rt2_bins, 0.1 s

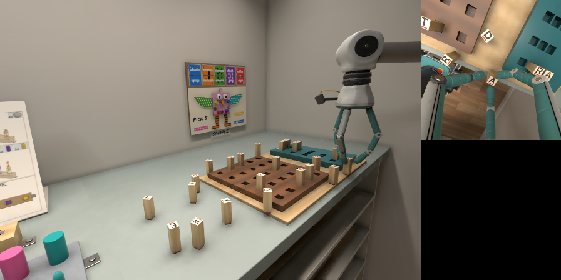R 419 -316 58, 0 0 -100, 0 -100 0, 25, tips 0 -19 199, 17 9 200, -17 9 199. Base. Camera 183 303 258, 81 -53 -23, -56 -83 -5

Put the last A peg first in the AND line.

0 128 128 128 128 128 128 231 128 129 128 127 128 128 129 128 128 128 128 128
